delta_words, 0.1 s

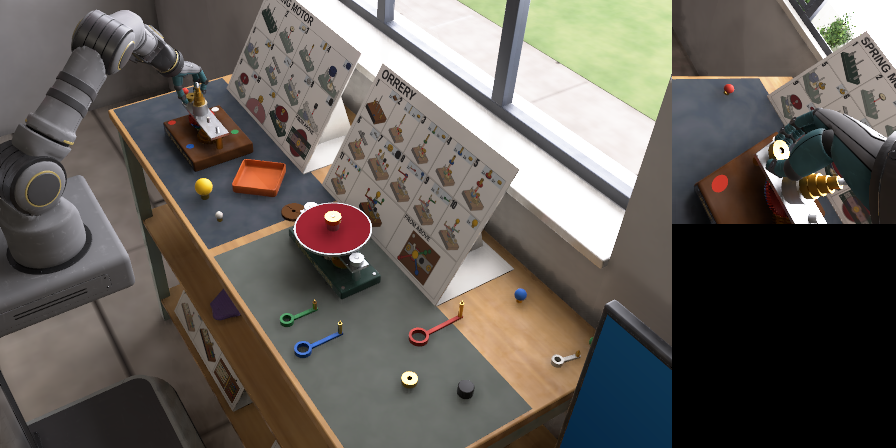R -346 955 1532, 0 100 0, 64 0 76, 25, tips 12 21 104, 20 58 105, 5 59 105. Base. Camera 1043, 0 66 75, 100 0 0

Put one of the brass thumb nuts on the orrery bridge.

R right 0 open 11t500494500i500506500m500506500 B500500500
